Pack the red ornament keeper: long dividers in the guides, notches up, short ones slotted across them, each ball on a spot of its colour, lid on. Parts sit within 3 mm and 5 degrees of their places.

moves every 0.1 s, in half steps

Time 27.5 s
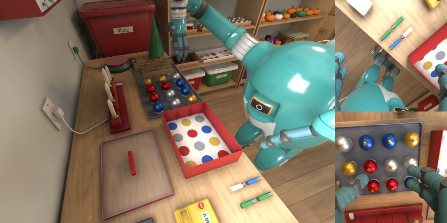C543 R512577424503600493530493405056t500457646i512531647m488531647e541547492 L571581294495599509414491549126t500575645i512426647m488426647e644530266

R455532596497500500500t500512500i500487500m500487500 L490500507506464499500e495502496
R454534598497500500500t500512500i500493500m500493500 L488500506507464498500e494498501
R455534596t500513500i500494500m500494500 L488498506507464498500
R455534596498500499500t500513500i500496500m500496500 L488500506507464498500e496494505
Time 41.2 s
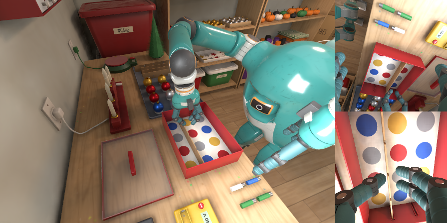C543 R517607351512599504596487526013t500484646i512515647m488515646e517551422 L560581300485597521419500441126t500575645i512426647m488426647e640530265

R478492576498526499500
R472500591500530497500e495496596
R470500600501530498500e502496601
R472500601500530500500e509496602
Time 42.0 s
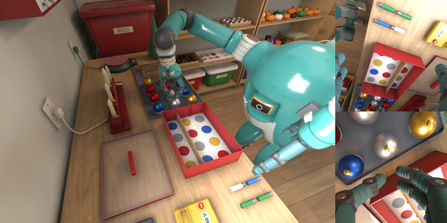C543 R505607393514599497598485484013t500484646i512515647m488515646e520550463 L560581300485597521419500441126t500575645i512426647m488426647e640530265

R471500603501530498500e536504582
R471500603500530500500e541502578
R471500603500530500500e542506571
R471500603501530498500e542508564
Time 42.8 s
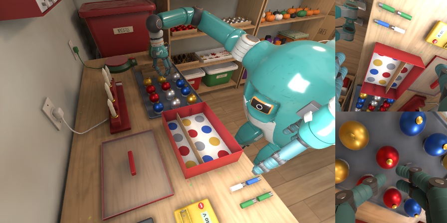C543 R492607437513599490581484444013t500484646i512515647m488515646e538554493 L560581300485597521419500441126t500575645i512426647m488426647e640529265

R472500601501530498500
R472500604500530500500
R472500604500530500500
R472500604500530500500
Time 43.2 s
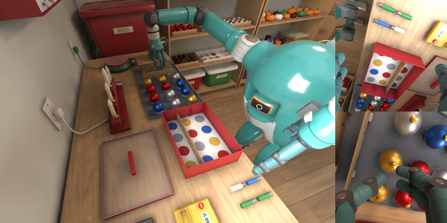C543 R485607459511599487566483427013t500484646i512515647m488515646e545556499 L560581300485597521419500441126t500575645i512426647m488426647e640529265

R471500603500528500500
R472500601500528500500
R473500602501530498500
R473500602501530498500
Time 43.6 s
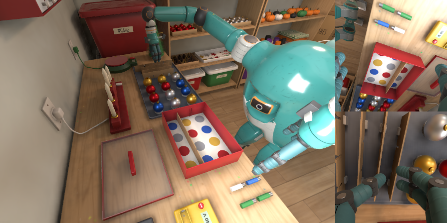C543 R479607481509598484548482414013t500484646i512515647m488515646e548557502 L560581300485597521419500441126t500575645i512426647m488426647e640529265

R475502594502530501500
R479502574502532501500
R482514561501526498500e490500490
R483534552
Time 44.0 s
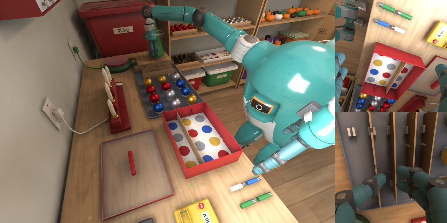C543 R474609497506598483531482407013t500484646i512515647m488515646e546558500 L560581300485597521419500441126t500575645i512426647m488426647e640529265

R487542538502502501500
R496540522
R498524506
R500510500
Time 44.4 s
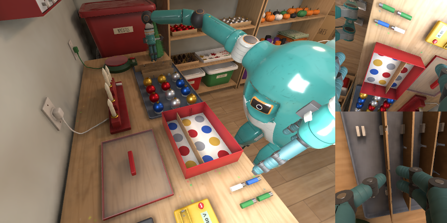C543 R473616501506598483530482406013t500484646i512515647m488515646e544559500 L560581300485597521419500441126t500575645i512426647m488426647e640529265

hold
hold
hold
R502512501
R503522500
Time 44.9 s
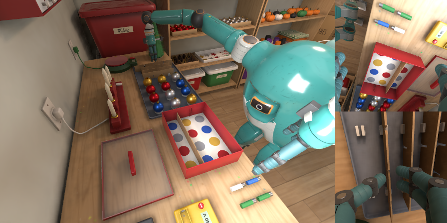C543 R473617500505598483531482406013t500484646i512515647m488515646e544560500 L560581300485597521419500441126t500575645i512426647m488426647e640529265

R502524501
R502520501
R500520500
R500518500
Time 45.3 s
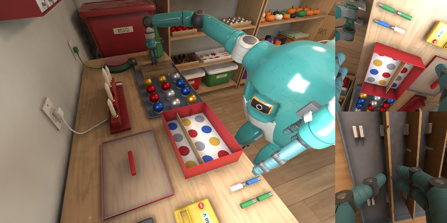C543 R474622501506598483530482406013t500484646i512515647m488515646e545561500 L560581300485597521419500441126t500575645i512426647m488426647e640529265

hold
hold
R500500500
hold
Rt500505500i500495500m500497501
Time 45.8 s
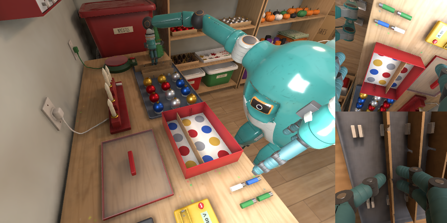C543 R474623500506598483530482406013t500484646i512515647m488515646e545561501 L560581300485597521419500441126t500575645i512426647m488426647e640529265

Rt500506500i500494500m500496501
Rt500506499i500494499m500496500
Rt500506500i500494500m500494500
Rt500506500i500494500m500494500
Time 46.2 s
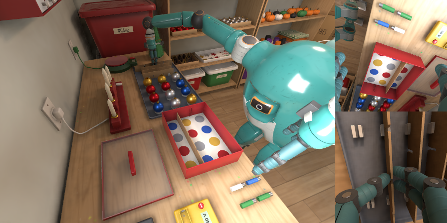C543 R474623501506598483530482406001t500491646i512509647m488509647e545561501 L560581300485597521419500441126t500575645i512426647m488426647e640529265

Rt500501500i500499500m500495500
Rt500503498i500496498m500498499
Rt500508495i500493496m500495497
R500500500t500514493i500490495m500492495
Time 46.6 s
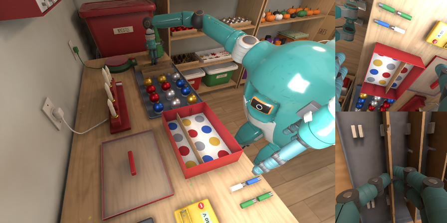C543 R474623501506598483530482406000t500492645i512507647m488508647e545561501 L560581300485597521419500441126t500575645i512426647m488426647e640529265

R500488500i500490495m500491495
R500476500m500492496
R500470500
R500464500
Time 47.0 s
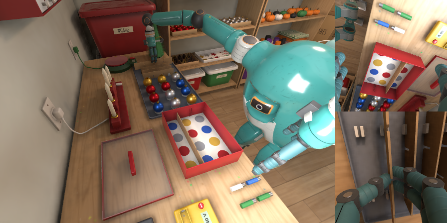C543 R474618501505598483530482406000t500492645i512507646m488507646e545560500 L560581300485597521419500441126t500575645i512426647m488426647e640529265

R500450500i500490496
R501434496
R507426480
R514430461500498500500
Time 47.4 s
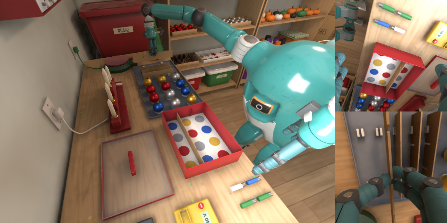C543 R474604498505598483531483406000t500492645i512507647m488507646e545558500 L560581300485597521419500441126t500575645i512426647m488426647e640529265

R521454446500486500500
R525482436500474500500
R530496420500468500500
R536498405500468500500
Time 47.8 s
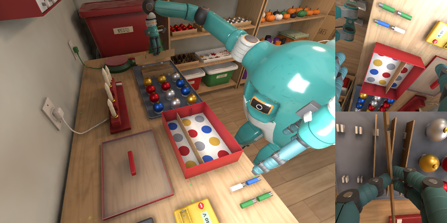C543 R481600483508599485548484414000t500492645i512507647m488508646e549556502 L560581300485597521419500441126t500575645i512426647m488426647e640529265

R538500399501470498500
R538500399500470500500
R539500397500470500500
R538500399498470499500e490486487
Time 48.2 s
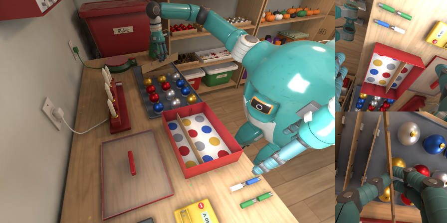C543 R490600461510599489566485426000t500492645i512507647m488508646e549556502 L560581300485597521419500441126t500575645i512426647m488426647e640529265

R538500399498470499500e480488483
R539498394500468500500e474490478
R538502399501470498500e469492474
R538500399500470500500e464486465
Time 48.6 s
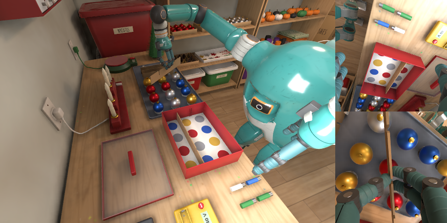C543 R497600442512599492579485441000t500492645i512507647m488508646e544553497 L560581300485597521419500441126t500575645i512426647m488426647e640529265

R538500399500470500500
R539498397500470500500
R539500397498470499500
R539500397498470499500
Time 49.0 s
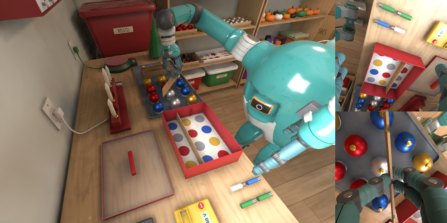C543 R507600417514599496592485463000t500492645i512507647m488508646e535550488 L560581300485597521419500441126t500575645i512426647m488426647e640529265

R538500399500470500500e456480432
R540500400500470500500
R541498398500470500500
R539500397500470500500
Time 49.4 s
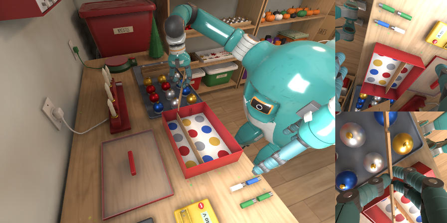C543 R516599396515599500598486484000t500492645i512507647m488508646e525547472 L560581300485597521419500441126t500575645i512426647m488426647e640529265

R539500397500470500500e466486405
R539500397500470500500e473486402
R541500398500470500500e478490399
R540500400500470500500e485492396
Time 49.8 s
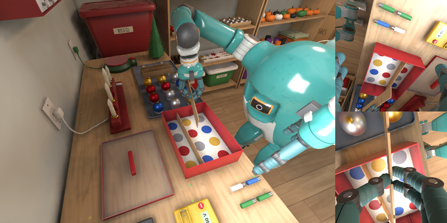C543 R525599374514599504599486506000t500492645i512507647m488508646e519544450 L560581300485597521419500441126t500575645i512426647m488426647e640530265

R540500400500470500500e493494390
R539500402500472500500e499498397
R535500414500474500500e505500406
R527502433499478502500
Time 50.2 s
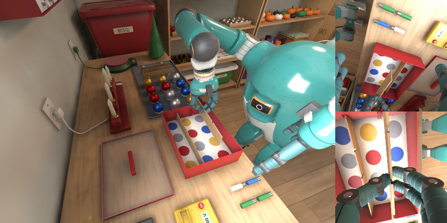C543 R532600355513599508595485526000t500492645i512507647m488508646e519544427 L560581300485597521419500441126t500575645i512426647m488426647e640529265

R516512459499486502500
R508520479
R503516492
hold
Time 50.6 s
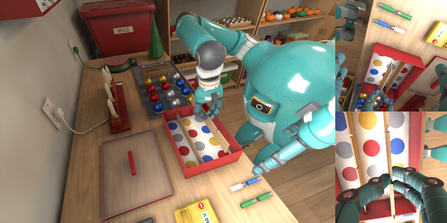C543 R534603351512599508594486530000t500492645i512507647m488508646e519545421 L560581300485597521419500441126t500575645i512426647m488426647e640529265

hold
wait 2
R497506500502502501500
R497512500503502502500i500489495m500492497
R500516500
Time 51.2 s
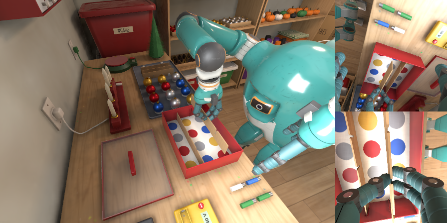C543 R534603351512599508595486529000t500492645i512507647m488508646e519546420 L560581300485597521419500441126t500575645i512426647m488426647e640529265

R501514498
R501512496
R501510496
R501512498
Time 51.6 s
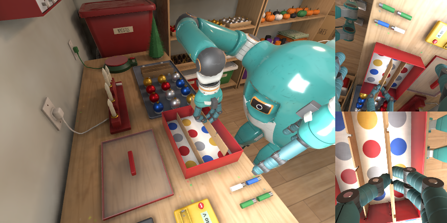C543 R534606350511599509595487529000t500492645i512507646m488508646e518547419 L560581300485597521419500441126t500575645i512426647m488426647e640529265

R500512500498500499500
R499514502496500499500
R498514503494500498500
R499514504496500499500
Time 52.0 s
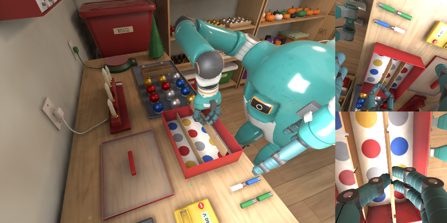C543 R534609350512599507595487529000t500492645i512507646m488508646e517549421 L560581300485597521419500441126t500575645i512426647m488426647e640529265

R499514502e499500504
R500508500
hold
hold
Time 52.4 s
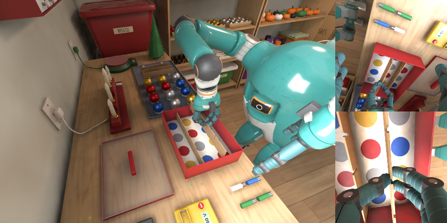C543 R534611350512599506595487529000t500492645i512507646m488508646e517549421 L560581300485597521419500441126t500575645i512426647m488426647e640530265

R502506501
R503512500498502499500
R501520498
R500528500
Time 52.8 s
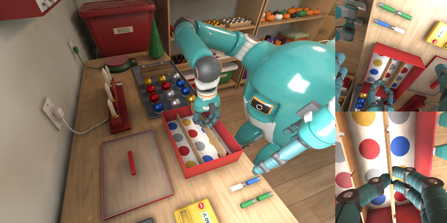C543 R534614350513599505595486528000t500492645i512507646m488508646e517551422 L560581300485597521419500441126t500575645i512426647m488426647e640530265

R500538500
R500542500
R502538501
R500528500
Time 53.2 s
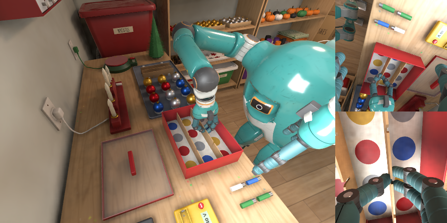C543 R534622350513599505595486528000t500492645i512507646m488508646e515555421 L560581300485597521419500441126t500575645i512426647m488426647e640530265

R500514500
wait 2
Rt500509496i500492497m500494498
Rt500503499i500497499m500498499
Rt500499500i500501500m500501500
Rt500498500i500502500m500502500
Rt500497500i500503500m500503500
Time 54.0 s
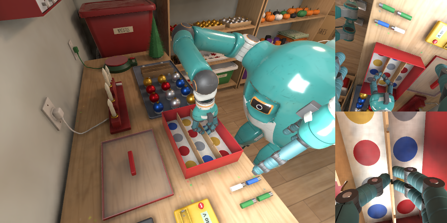C543 R534623350513599505595486528001t500491645i512509647m488509646e515556421 L560581300485597521419500441126t500575645i512426647m488426647e640530265

Rt500496500i500504500m500504500
Rt500494500i500506500m500505500
hold
hold
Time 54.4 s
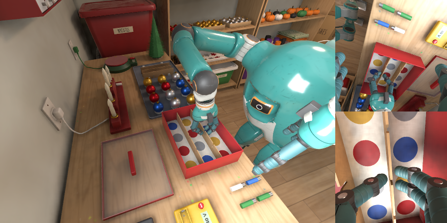C543 R534624351513599505595486528010t500486645i512513647m488513646e515556421 L560581300485597521419500441126t500575645i512426647m488426647e640530265

hold
R500498500
R500486500e503488502
R500472500e505482504
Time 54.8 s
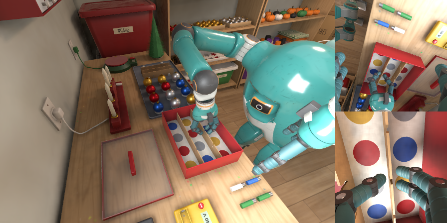C543 R534622351513599505595486529013t500484645i512515647m488515646e515555421 L560581300485597521419500441126t500575645i512426647m488426647e640530265

R500458500e508474503
R499448502
R494440515
R486442532500504500500
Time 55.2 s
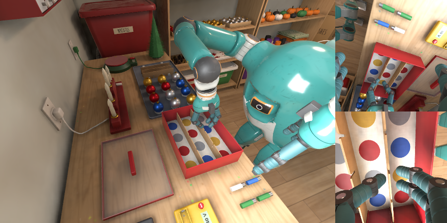C543 R534614351513599505595487529013t500484645i512515647m488515646e517550423 L560581300485597521419500441126t500575645i512426647m488426647e640530265

R480462550498516499500
R474486565498528499500e498490576
R465498584500536500500e501494596
R460500597501538498500e506500609
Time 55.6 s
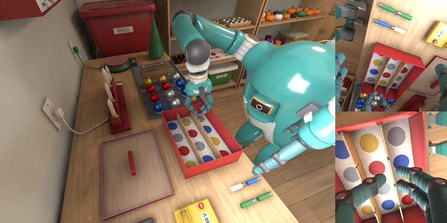C543 R528607365513599501599487511013t500484645i512515647m488515646e517547439 L560581300485597521419500441126t500575645i512426647m488426647e640530265

R458502603500538497500e515502611
R457502605500538497500e522506611
R457500605500536500500e529506604
R457500605500536500500e537506600
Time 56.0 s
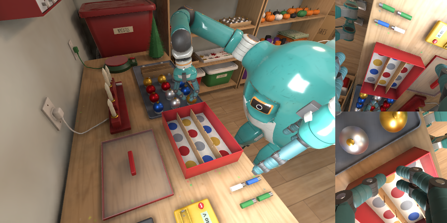C543 R519607387514599497598486483013t500484645i512515647m488515646e521548463 L560581300485597521419500441126t500575645i512426647m488426647e640529265

R457500605501538498500
R458500603501538498500
R458500603501538498500
R459500604501538498500
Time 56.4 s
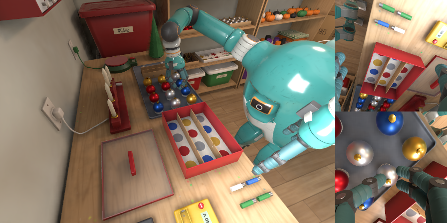C543 R509607409514599492589484457013t500484645i512515647m488515646e531551483 L560581300485597521419500441126t500575645i512426647m488426647e640530265

R458500606500538500500
R457500605500538500500
R457500605501538498500
R458500603501536498500
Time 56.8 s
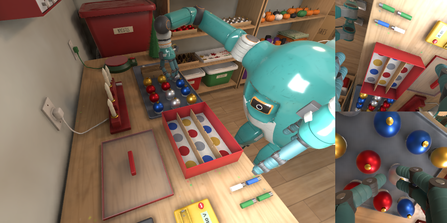C543 R500607432512599488573483433013t500484645i512515647m488515646e541554496 L560581300485597521419500441126t500575645i512426647m488426647e640530265

R458500603500536500500
R458500603500538500500
R458500603500538500500
R461500598500536500500
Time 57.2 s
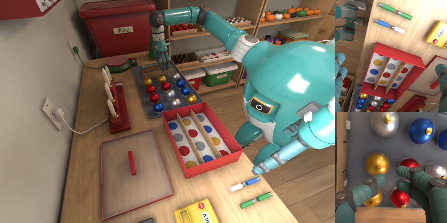C543 R491607454509598485552482416013t500484645i512515647m488515646e549556502 L560581300485597521419500441126t500575645i512426647m488426647e640530265

R469502582501536498500
R476506562501534498500
R478522549500522500500
R482538544
